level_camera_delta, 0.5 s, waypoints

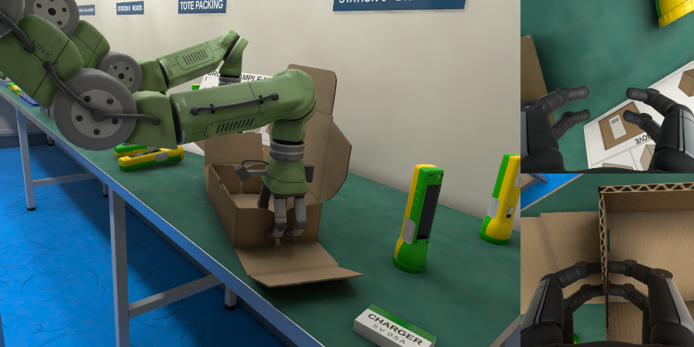R 59 331 660, 0 100 -1, -30 1 95, 0, tips 18 -8 129, 18 6 129, -18 7 130, -18 -7 130. L -75 264 1083, 0 100 0, -30 0 95, 47, tips 18 31 131, 18 -31 131, -18 -31 131, -18 31 131. Base. Camera 355, 2 31 95, 100 -7 0

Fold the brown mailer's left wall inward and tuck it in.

R500499500t500505497i500491494m500490495r500510495 L511509462487500496506t500503503i500496504m500496504r500504504 B500500500
